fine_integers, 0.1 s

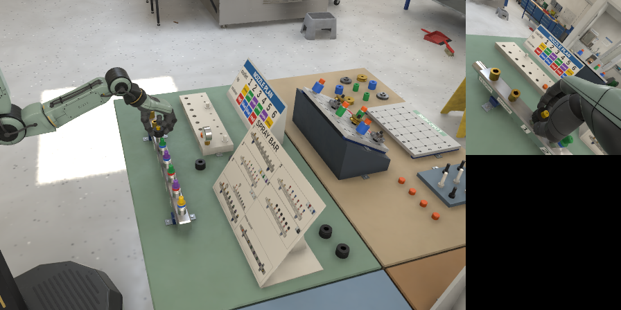R 532 -107 118, -1 0 -100, 99 -17 -1, 28, tips 19 31 148, 31 78 150, 8 78 150, -14 52 67. Base. Camera -103 -1203 977, 53 59 -61, 76 -65 3
53179,-10653,11762,-23992,-20224,89,2813,1880,3087,14850,3058,7825,14992,823,7797,14987,-1361,5158,6692,0,0,0

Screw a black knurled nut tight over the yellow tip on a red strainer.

53049,-10729,11754,-26007,-17627,200,2862,1880,2987,14850,3024,7923,14995,823,7897,14987,-1359,5162,6684,-26,0,1
